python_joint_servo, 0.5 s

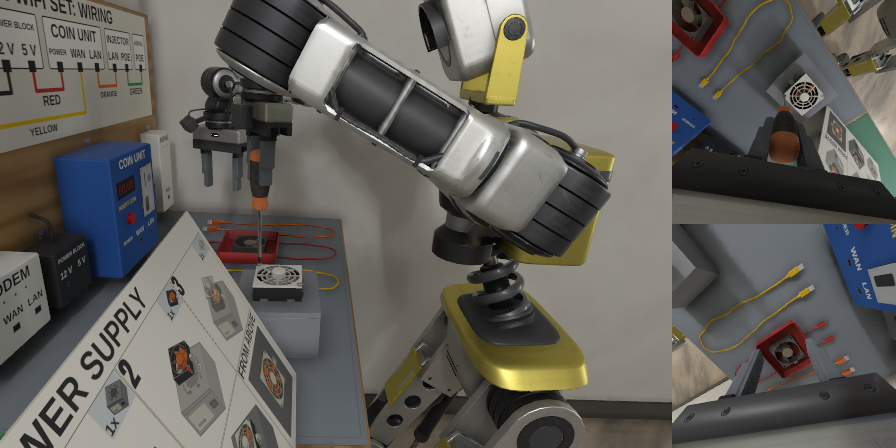R joints 108 54 -102 92 -80 93 -33, 475 -295 203, 0 0 -100, 94 -34 0, 60. L joints 117 1 -92 86 -65 92 -60, 365 -73 278, 3 2 -100, -58 81 0, 29. Torso joints 387. Base. Camera 278 616 447, -6 -94 -34, -100 4 6
right.servo_j([1.881, 0.943, -1.774, 1.600, -1.389, 1.615, -0.577])
right.gripper.move(0.060)
left.servo_j([2.035, 0.018, -1.599, 1.503, -1.135, 1.604, -1.041])
left.gripper.move(0.029)
torso.move(0.387)
base.move(0.000, 0.000, 0.000)

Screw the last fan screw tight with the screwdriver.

right.servo_j([1.878, 0.943, -1.775, 1.600, -1.390, 1.613, -0.577])
left.servo_j([1.913, 0.032, -1.474, 1.521, -1.257, 1.678, -2.208])
left.gripper.move(0.000)
torso.move(0.388)
